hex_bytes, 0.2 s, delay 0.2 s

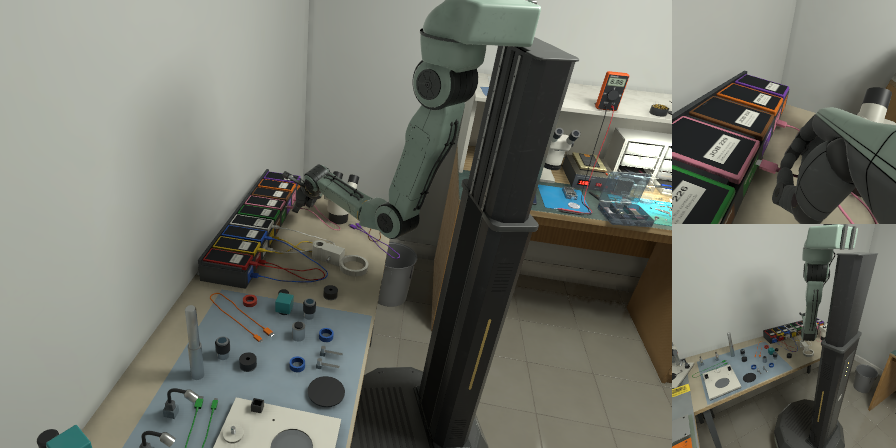R -88 921 1616, -38 92 9, 24 0 97, 0, tips 22 49 129, 25 67 131, 8 53 80, -14 50 72. Base. Camera 1745, 3 52 86, 100 -6 0

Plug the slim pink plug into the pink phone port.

82F7FF81580C80C7F5FF9800800800800800800800800800800800800800800800
